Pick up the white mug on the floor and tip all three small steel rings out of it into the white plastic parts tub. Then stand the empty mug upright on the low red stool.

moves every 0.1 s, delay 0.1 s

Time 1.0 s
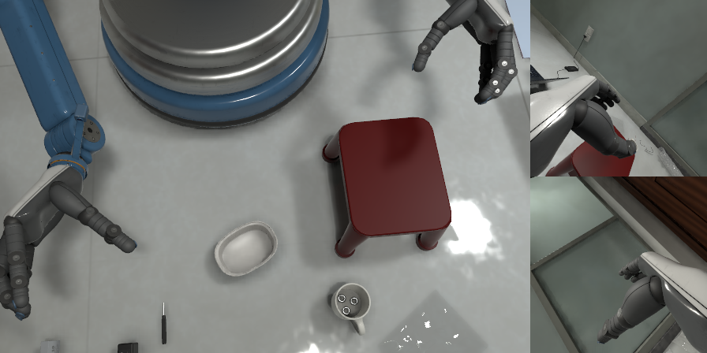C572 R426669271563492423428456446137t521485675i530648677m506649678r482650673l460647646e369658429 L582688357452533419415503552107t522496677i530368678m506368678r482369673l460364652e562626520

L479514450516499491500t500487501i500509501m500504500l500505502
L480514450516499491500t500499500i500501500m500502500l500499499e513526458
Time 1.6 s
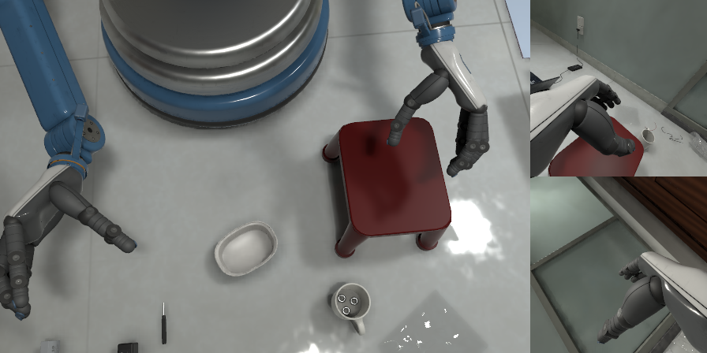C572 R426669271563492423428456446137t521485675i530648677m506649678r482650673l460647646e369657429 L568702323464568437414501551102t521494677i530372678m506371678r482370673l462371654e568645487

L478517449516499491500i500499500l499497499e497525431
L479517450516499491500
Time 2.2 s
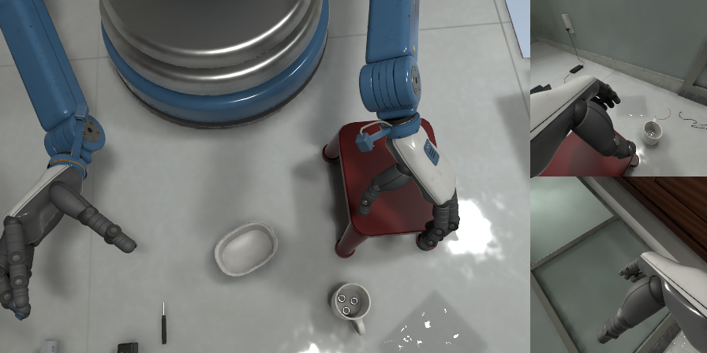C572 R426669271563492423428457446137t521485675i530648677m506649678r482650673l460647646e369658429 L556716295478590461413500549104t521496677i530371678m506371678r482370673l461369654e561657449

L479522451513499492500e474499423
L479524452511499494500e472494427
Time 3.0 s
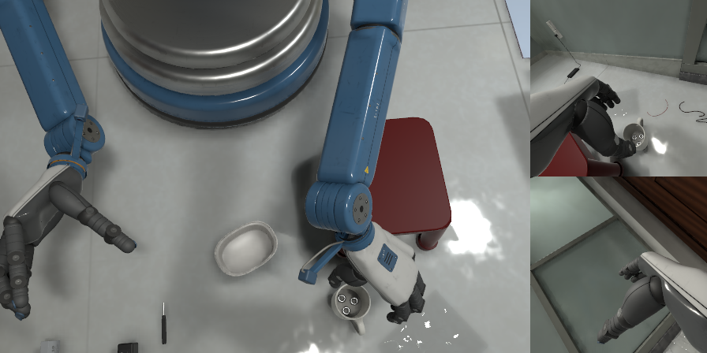C572 R426669271563492423428457446137t521485675i530648677m506649678r482650673l460647646e369657429 L544734264490598482412500548104t522496677i530371678m506371678r482370673l461369654e549650398

hold
hold
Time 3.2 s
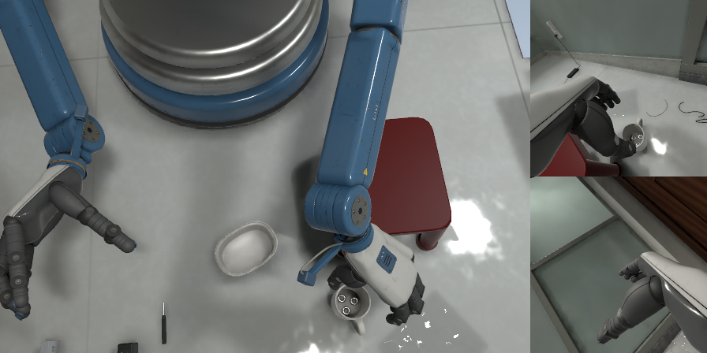C572 R426669271563492423428457446137t521485675i530648677m506649678r482650673l460647646e369657429 L544734264490598482412500548104t521496677i530371678m506371678r482370673l461369654e549650398

hold
hold
L500498501
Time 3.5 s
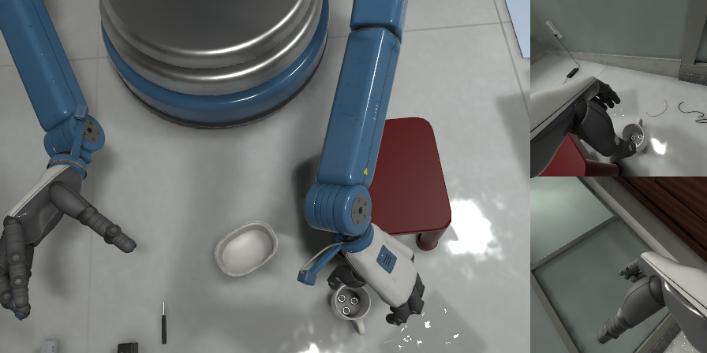C572 R426669271563492423428457446137t521485675i530648677m506649678r482650673l460647646e369657429 L544734264490598482412500548104t521496677i530371678m506371678r482370673l461369654e549650398

hold
hold
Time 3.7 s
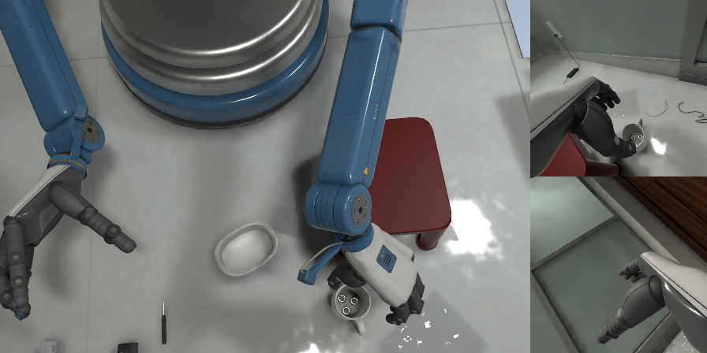C572 R426669271563492423428457446137t521485675i530648677m506649678r482650673l460647646e369657429 L544734265490598482412500548104t521496677i530371678m506371678r482370673l461369654e549650398

R500499501
R500502501 L500501500
R500508501e500509498 L500508500e499508497
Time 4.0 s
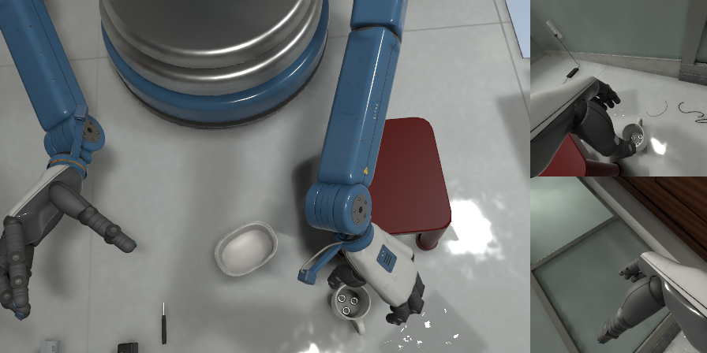C572 R426670271563492423428456446137t521485675i530648677m506649678r482650673l460647646e369657429 L544734265490598482412500548104t521496677i530371678m506371678r482370673l461369654e549650398

R500517500e500518498 L500517501e500517498
R500524500e501523498 L500524501e499522498
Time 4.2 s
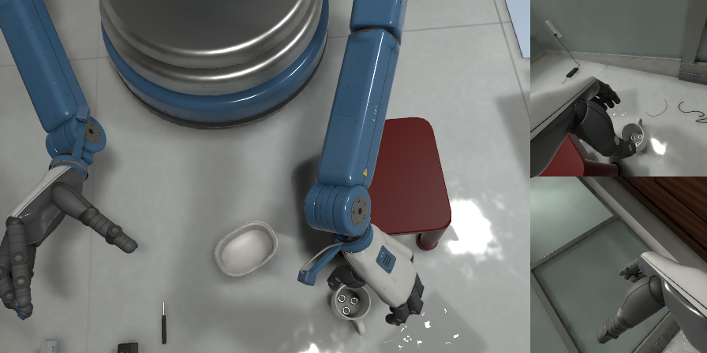C572 R426674271563492423428456446137t521485675i530648677m506649678r482650673l460647646e369661429 L544738265490598482412500548104t521496677i530371678m506371678r482370673l461369654e549654398

R500523500e501522497 L500524500e498521497
R500521501e501521498 L500521500e498520498
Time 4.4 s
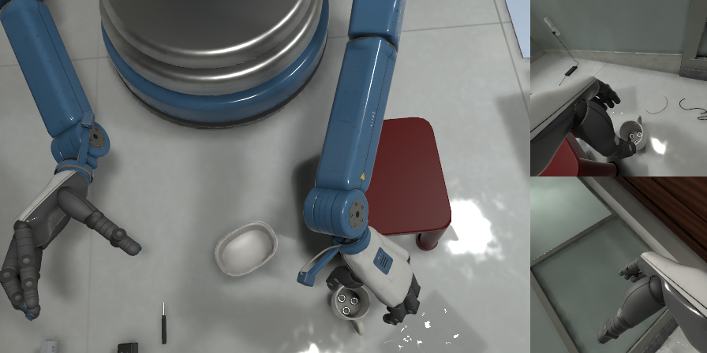C572 R426678271563492423428456446137t521485675i530648677m506649678r482650673l460647646e369663428 L544743265490598482412500548104t521496677i530371678m506371678r482370673l461369654e549656398

R500518501e501521499 L500519501e499520499
R500514501e500521501 L500513501e501520499
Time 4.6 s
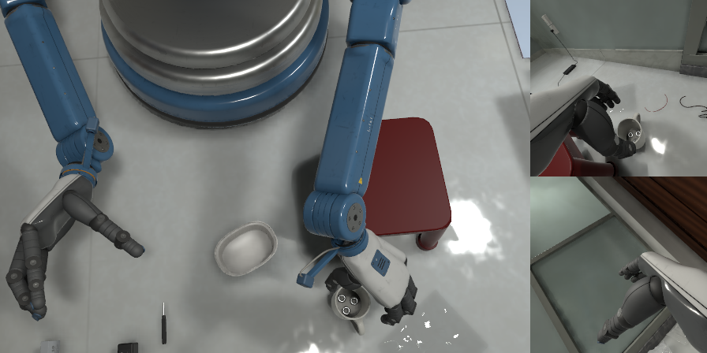C572 R426684271563492423428456446137t521485675i530648677m506649678r482650673l460647646e369670428 L544748265490598482412500548104t521496677i530371678m506371678r482370673l461369654e549663398

R500506500e500514501 L500506501e501514499
L500500500
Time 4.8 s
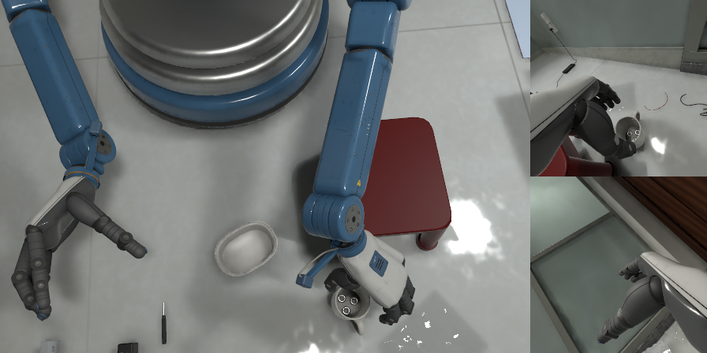C572 R426686271563492423428457446137t521484675i530648677m506649678r482650673l460647646e369674429 L544750265490598482412500548104t521496677i530371678m506371678r482370673l461369654e549666398

hold
hold
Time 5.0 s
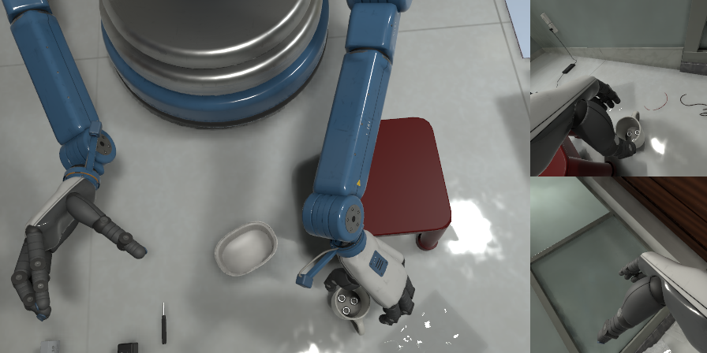C572 R426685271563491423428457446137t521484675i530648677m506649678r482650673l460647646e369674429 L544750265490598481412500548104t521496677i530371678m506371678r482370673l461369654e550666398

hold
L500505500
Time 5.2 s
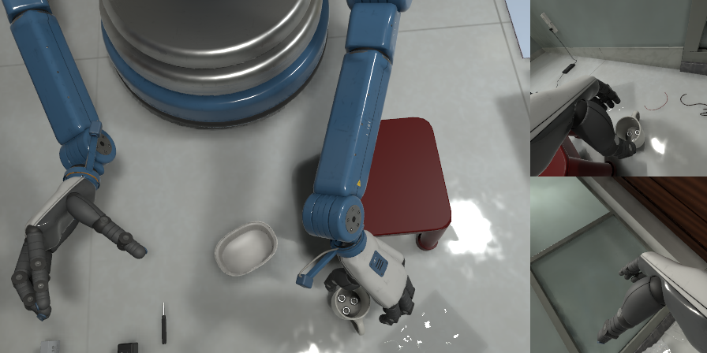C572 R426685271563492423428457446137t521484675i530648677m506649678r482650673l460647646e369673429 L544750265490598482412500548104t521496677i530371678m506371678r482370673l461369654e549666398

L500512501t500498500i500503500m500502500r500502500l500502501
L499523501t500495500i500506500m500505500r500505500l500504501
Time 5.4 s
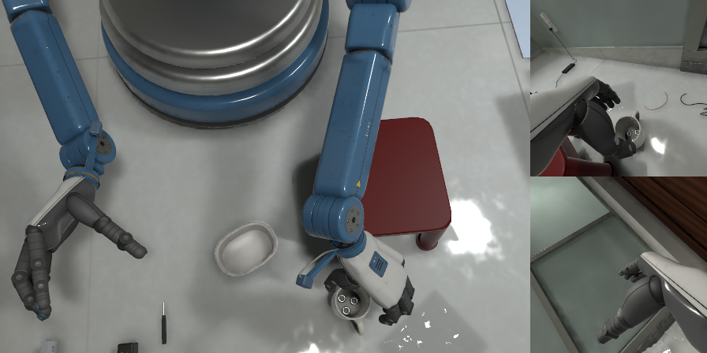C572 R426685271563492423428456446137t521484675i530648677m506649678r482650673l460647646e369673429 L544752265490598482412500548104t521496677i530371678m506371678r482370673l461369654e549666398

L499531502i500506500r500505500
L498534501500499500500t500499500i500502500m500501500r500505500
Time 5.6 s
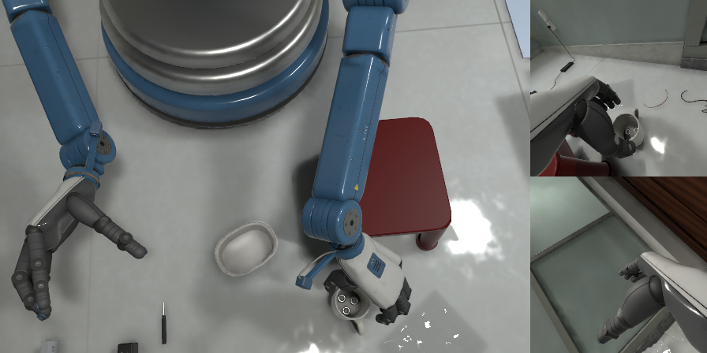C572 R426685271563492423428456446137t521484675i530648677m506649678r482650673l460647646e369673429 L544757265490598482412500548097t522493677i530375678m506374678r482373673l462373655e548666397

L500531501500499500500t500492500i500505500m500502500
L499525500t500499500i500501500r500501500
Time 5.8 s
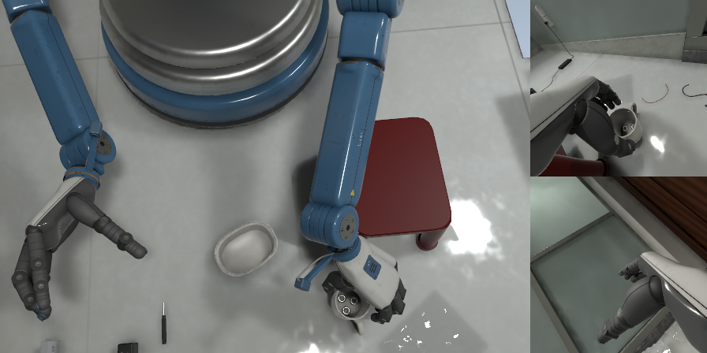C572 R426685271563492423428457446137t521484675i530648677m506649678r482650673l460647646e369673429 L543765265490598482412499548095t522492677i530376678m506375678r482376673l461373655e545666395

L500521502t500496500i500503500
L500514500t500502500i500498500
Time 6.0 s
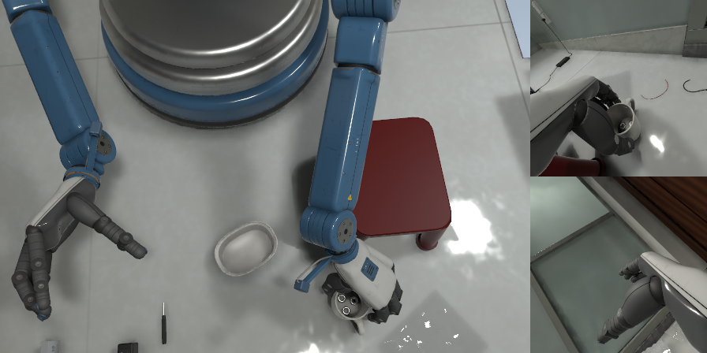C572 R426685271563492423428457446137t521484675i530648677m506649678r482650673l460647646e369673429 L543772265490598482412499548090t522489677i530379678m506377678r482376673l461373655e542664391

L500508500i500499500
L500503500
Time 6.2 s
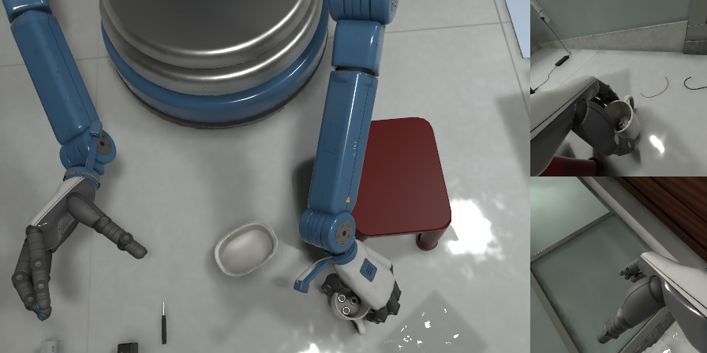C572 R426685271563492423428457446137t521484675i530648677m506649678r482650673l460647646e369673429 L543774265490598482412499548090t522489677i530378678m506377678r482376673l461373655e541664391

L500500501
hold
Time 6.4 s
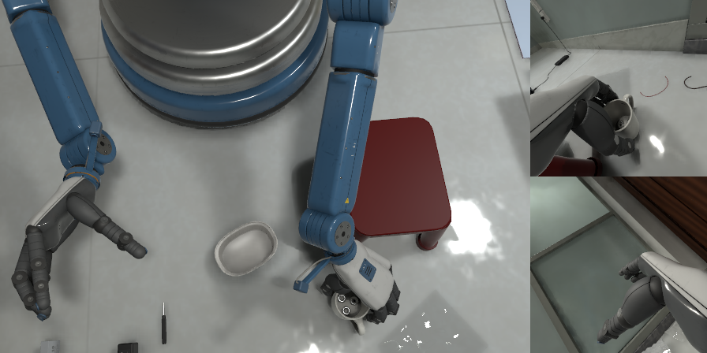C572 R426685271563492423428457446137t521484675i530648677m506649678r482650673l460647646e369673429 L543774265490598482412500548091t522489677i530378678m506377678r482376673l461373655e541664390

Lt500498500i500503500m500502500r500502500l500503500
Lt500495500i500506500m500505500r500505500l500507500
Lt500492500i500509500m500508500r500509500l499509500
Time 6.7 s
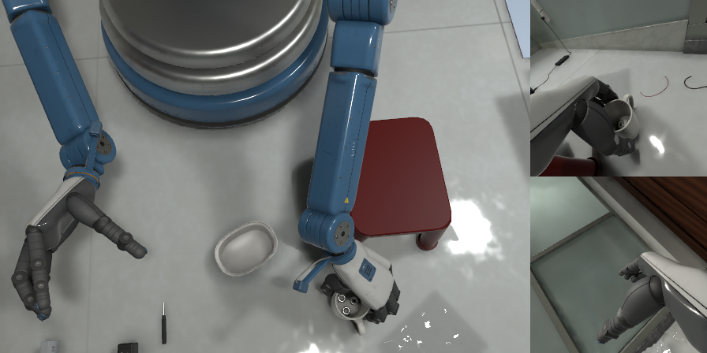C572 R426685271563492423428457446137t521484675i530648677m506649678r482650673l460647646e369673429 L543774265490598482412500548089t522489677i530379678m506378678r482377673l462375655e541664390

Lt500490500i500510500m500510500r500510500l499510500
Lt500489500i500511500m500511500r500511500l500510500
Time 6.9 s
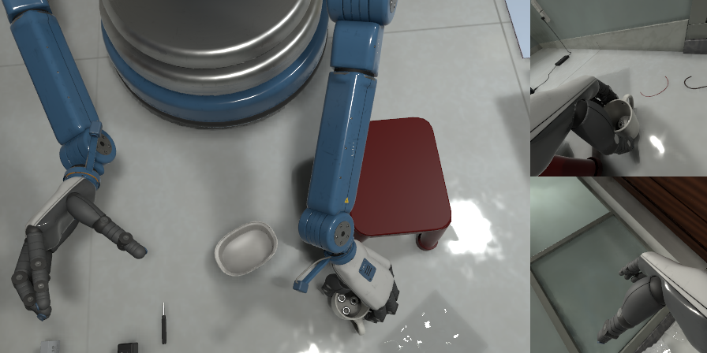C572 R426685271563492423428457446137t521484675i530648677m506649678r482650673l460647646e369673429 L543774265490598482412500548079t522484677i530385678m506383678r482383673l461382655e541664390

Lt500497500i500500501m500511500r500505500l500506500
Lt500492499i500504499m500500499r500503500l500501500
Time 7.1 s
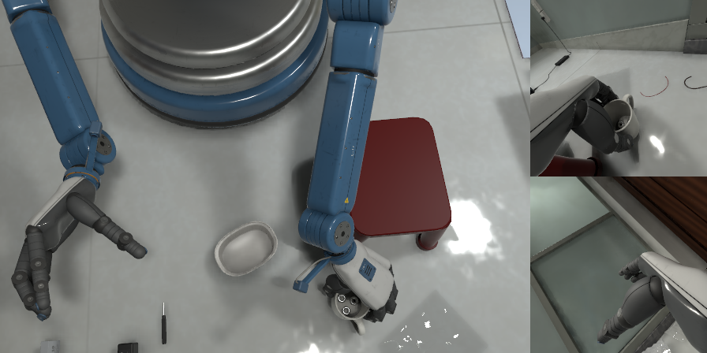C572 R426685271563492423428457446137t521484675i530648677m506649678r482650673l460647646e369673429 L543774265490598482412500548072t522481677i530388678m506389678r482389673l461388655e541664390

Lt501480498i500510499m500501499
Lt502471495i500515498m500503498l500499500
Lm500505499
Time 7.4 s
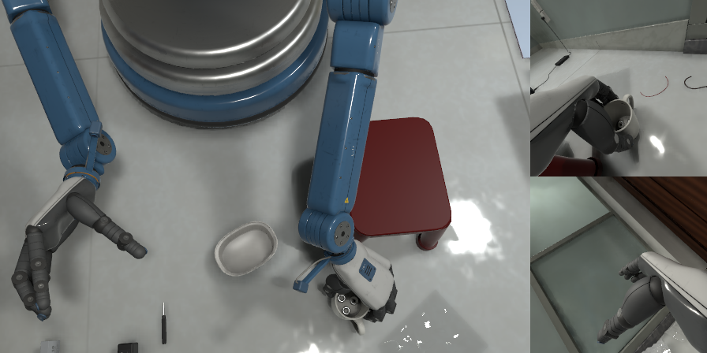C572 R426685271563492423428457446137t521484675i530648677m506649678r482650673l460647646e369673429 L543774265490598482412500548071t522480677i530388678m506388678r482390673l461388655e541664390

Lt502471495i499520497m500510498r500503500l500503500
Lt502473495r500504500l500504500
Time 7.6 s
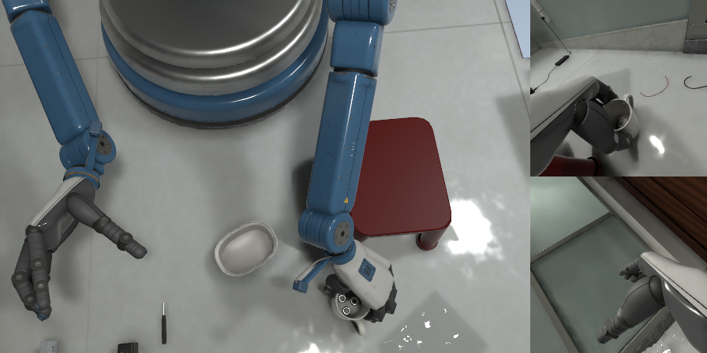C572 R426685271563492423428457446137t521484675i530648677m506649678r482650673l460647646e369673429 L543774265490598482412500548069t522478676i530387678m506387678r482391673l461388655e541664390

hold
Lt502472495
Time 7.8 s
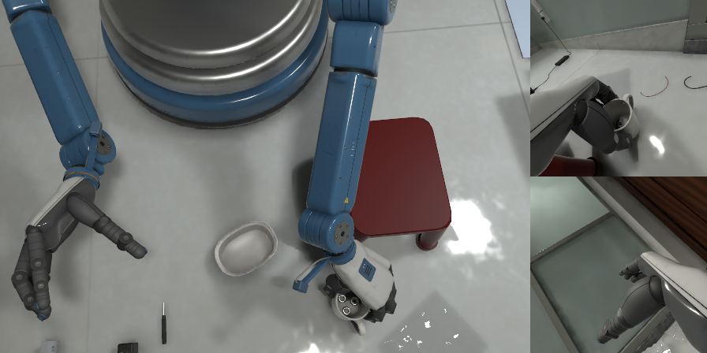C572 R426685271563492423428457446137t521484675i530648677m506649678r482650673l460647646e369673429 L543774265490598482412500548069t522478676i530387678m505388678r482394673l461391655e541664390

hold
L500496500
L499491501
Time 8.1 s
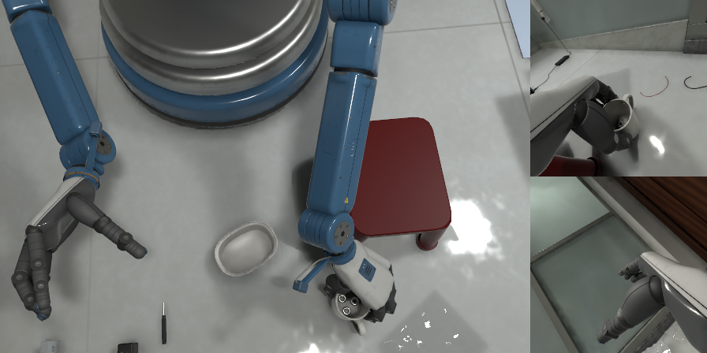C572 R426685271563492423428457446137t521484675i530648677m506649678r482650673l460647646e369673429 L543774265490598482412500548069t521478676i530387678m505388678r482394673l461392655e541664390

L497484501500502498500
L494477502500504496500e509503509
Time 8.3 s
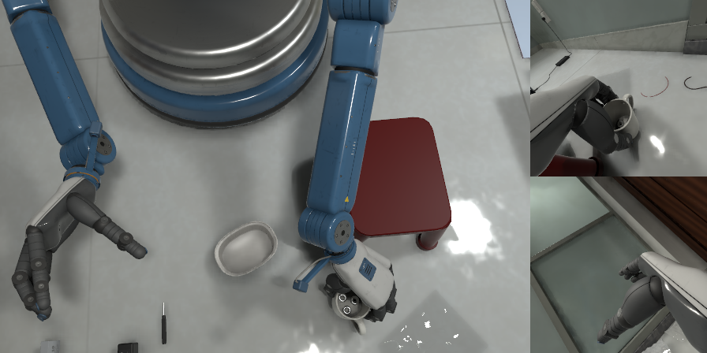C572 R426686271563492423428457446137t521484675i530648677m506649678r482650673l460647646e369673429 L543772266490598482412500548069t521478676i530387678m505388678r482394673l461392655e541664391

L491474502500507493500
L488475503501510491500
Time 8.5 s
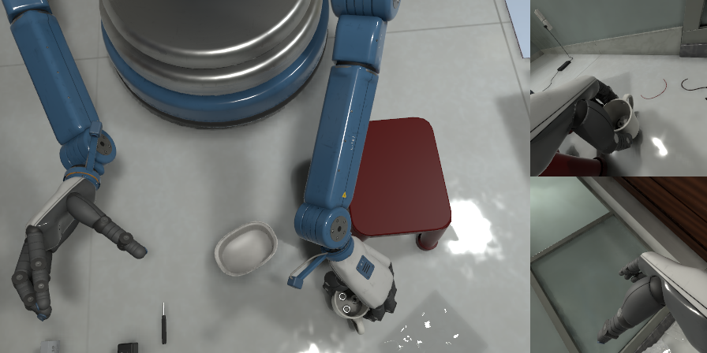C572 R426685271563492423428456446137t521484675i530648677m506649678r482650673l460647646e369673429 L541766266495598482415505552069t521478676i530387678m505388678r482394673l461392655e544666395

L486479504501512489500
L484482504501513487500
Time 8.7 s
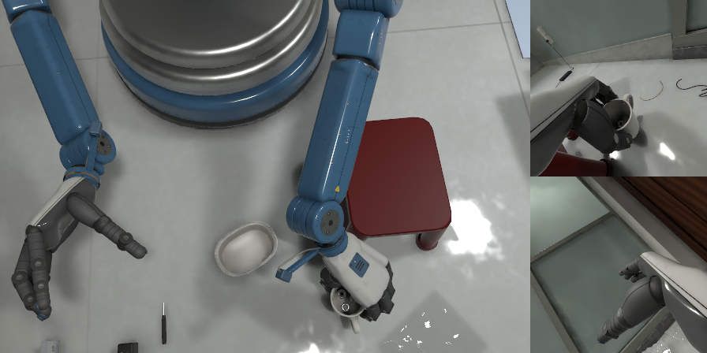C572 R426685271563492423428457446137t521484675i530648677m506649678r482650673l460647646e369673429 L539763267500599484419510558069t521478676i530387678m505388678r482394673l461392655e545666396

L482485505501513487500
L481488506501513487500
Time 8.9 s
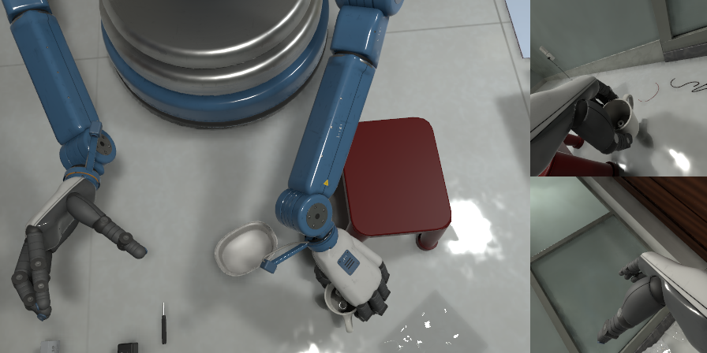C572 R426685271563492423428457446137t521484675i530648677m506649678r482650673l460647646e369673429 L536759268508598484426517565069t521478676i530387678m505388678r482394673l461392655e545667398

L481490507501513487500
L480491507501513487500
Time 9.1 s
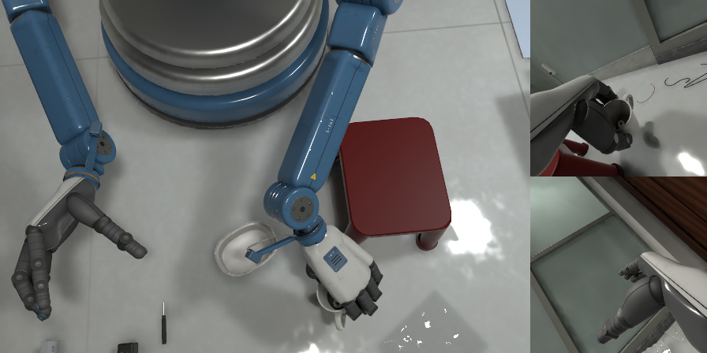C572 R426685271563492423428457446137t521484675i530648677m506649678r482650673l460647646e369673429 L532757270519597483437525574069t522478676i530387678m505388678r482394673l461392655e546668400

L479492507501514487500
L478494507501514487500
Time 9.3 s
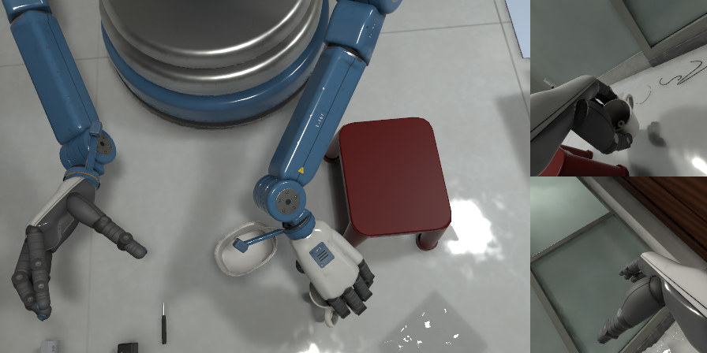C572 R426685271563492423428457446137t521484675i530648677m506649678r482650673l460647646e369673429 L528755271527595481448531580069t522478676i530387678m505388678r482394673l461392655e546668401

L479495508501513487500
L479496508501513487500e501500500
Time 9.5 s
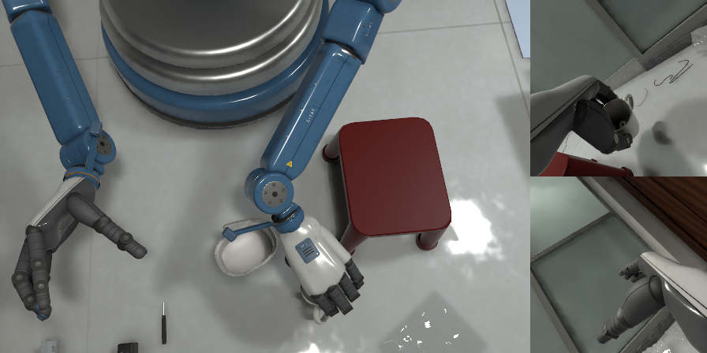C572 R426685271563492423428457446137t521484675i530648677m506649678r482650673l460647646e369673429 L525754272532592479457534584069t522478676i530387678m505388678r482394673l461392655e546668402

L479497508501513487500e502500499
L478498508501513487500
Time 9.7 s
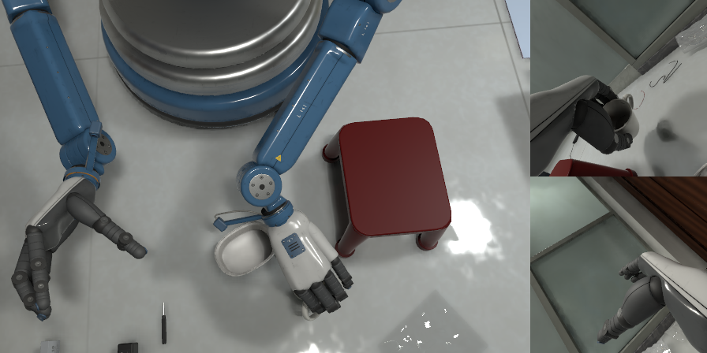C572 R426685271563492423428457446137t521484675i530648677m506649678r482650673l460647646e369673429 L521754274540589476469537588069t522478677i530387678m505388678r482394673l461392655e546668402

L478498509502513487500
L479498509502514487500
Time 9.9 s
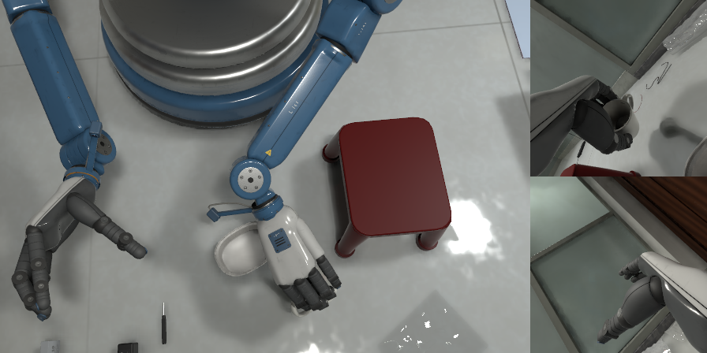C572 R426685271563492423428457446137t521484675i530648677m506649678r482650673l460647646e369674429 L516753275546585473481539590069t522478677i530387678m505388678r482394673l461392655e546669402

L479499509501514487500
L479501509501513487500
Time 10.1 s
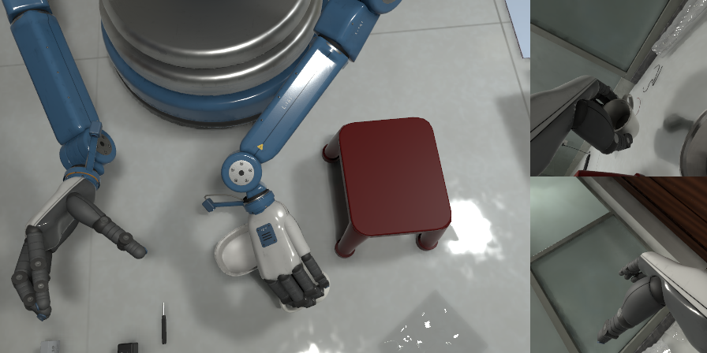C572 R426685271563492423428457446137t521484675i530648677m506649678r482650673l460647646e369674429 L512753277551580469495539592069t522478677i530387678m505388678r482394673l461392655e546669402

L479501509501513487500
L480501508501513487500
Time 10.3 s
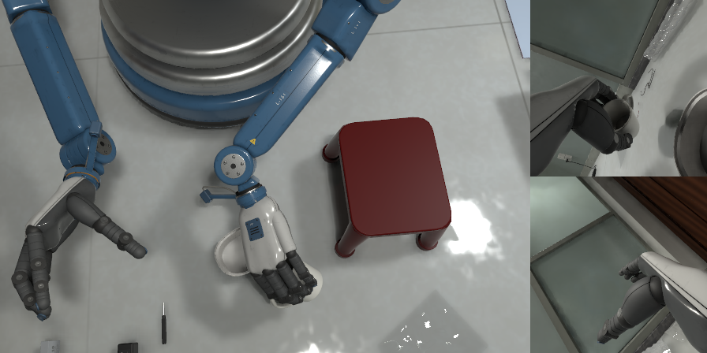C572 R426685271563492423428457446137t521484675i530648677m506649678r482650673l460647646e369674429 L508753279556575464508538592069t522478677i530387678m505388678r482394673l461392655e546669403

L481501508501512488500
L483501507501511489500
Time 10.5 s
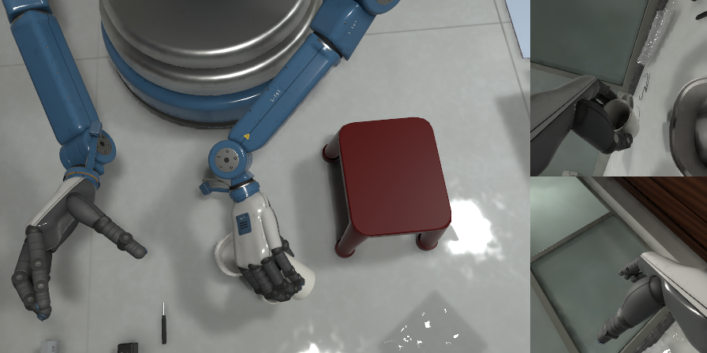C572 R426685271563492423428457446137t521484675i530648677m506649678r482650673l460647646e369674429 L504754280560569459520536591069t522478677i530387678m505388678r482394673l461392655e545669403

L487500506501509492500
L492499504501506495500
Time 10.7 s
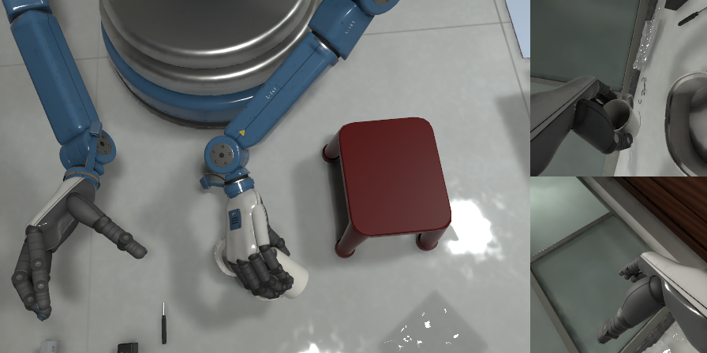C572 R426685271563492423428457446137t521484675i530648677m506649678r482650673l460647646e369674429 L501754281562564455530534589069t522478677i530387678m505388678r482394673l461392655e545669403

L496499502500503498500
L499499501500501499500
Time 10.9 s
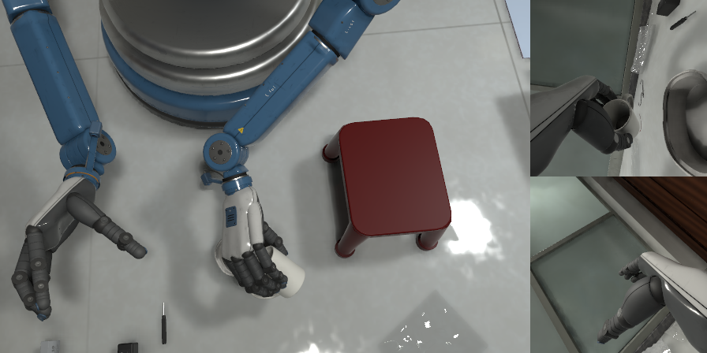C572 R426685271563492423428457446137t521484675i530648677m506649678r482650673l460647646e369674429 L499754282562563453535532588069t522478677i530387678m505388678r482394673l461392655e545669403

hold
hold
